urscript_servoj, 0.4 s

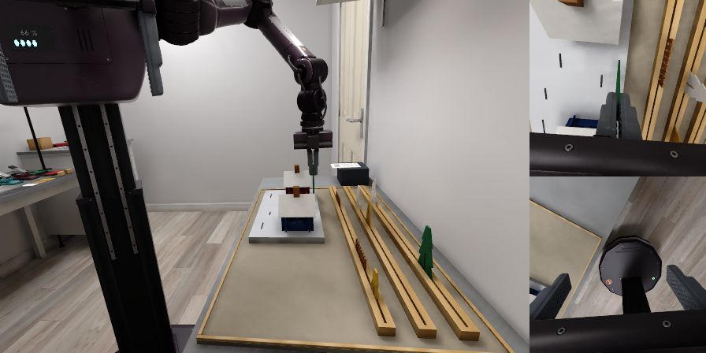R joints 145 -10 -133 96 -29 48 -158, 438 69 378, 0 0 -100, 0 -100 0, 110. L joints 57 124 -106 112 -43 1 43, 125 562 144, 0 1 -100, 56 83 0, 2. Torso joints 838. Base. Camera 739 104 349, -87 41 -27, 45 89 -7
servoj([2.5239, -0.1770, -2.3284, 1.6743, -0.5045, 0.8424, -2.7576]) # right
rq_move(0) # right
servoj([0.9946, 2.1642, -1.8459, 1.9620, -0.7518, 0.0199, 0.7453]) # left
rq_move(250) # left
set_torso([0.838])
set_base([0.000, 0.000, 0.0000])

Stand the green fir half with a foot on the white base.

servoj([0.9923, 2.1687, -1.8674, 2.0400, -0.7302, -0.0365, 0.7872]) # left
rq_move(255) # left
